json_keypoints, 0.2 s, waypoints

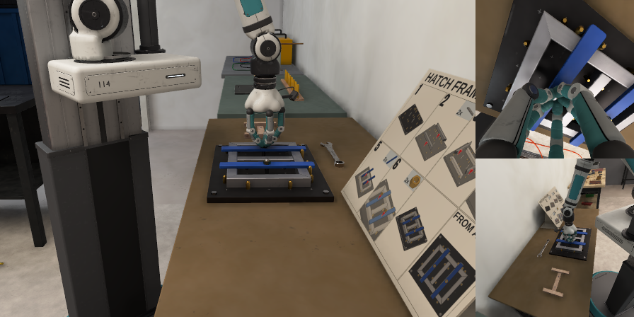R 274 337 925, 0 0 -100, 45 -89 0, 6, tips 0 -10 143, 9 -7 145, 10 5 144, -2 11 144, -12 1 144. Base. Camera 1029 -381 1255, -72 60 -34, 64 77 -1
{"arm": {"points": [274.5, 336.3, 1044.8, 268.5, 348.1, 924.9, 280.1, 325.0, 924.8], "thumb": [0.0, -9.6, 143.2], "index": [9.2, -7.2, 144.7], "middle": [10.4, 5.2, 144.4], "ring": [-2.2, 11.3, 144.4], "little": [-12.1, 1.1, 143.9]}, "base": [0.0, 0.0, 0.000]}

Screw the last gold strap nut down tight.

{"arm": {"points": [275.2, 334.7, 1040.3, 270.6, 358.0, 920.1, 279.8, 309.5, 920.5], "thumb": [0.0, 14.3, 124.5], "index": [-25.2, 8.5, 110.3], "middle": [-15.3, -21.5, 110.2], "ring": [15.9, -21.1, 109.5], "little": [22.9, 6.1, 110.9]}, "base": [0.1, -0.1, 0.000]}
